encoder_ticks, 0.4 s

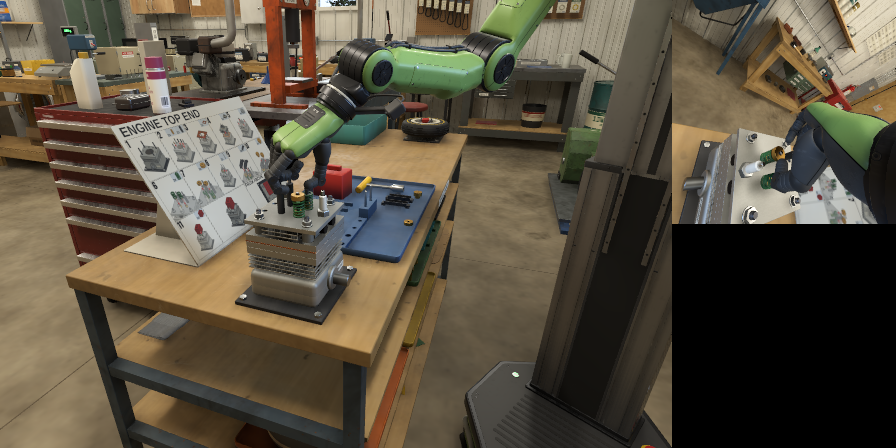R joints 27 13 69 -55 -4, 649 -314 1008, 6 -25 -97, 100 -4 7, 17, tips 17 25 106, 17 69 107, 6 44 74, -10 40 65. Torso joints 923. Base. Camera 1016 198 1240, -60 -68 -42, -75 67 -1
2361,2198,2834,1419,2008,17,17,25,106,17,69,107,6,44,74,-10,40,65,923,0,0,2048

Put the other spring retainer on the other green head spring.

2362,2200,2856,1396,2008,17,17,25,106,17,69,107,6,44,73,-10,40,66,923,0,0,2048
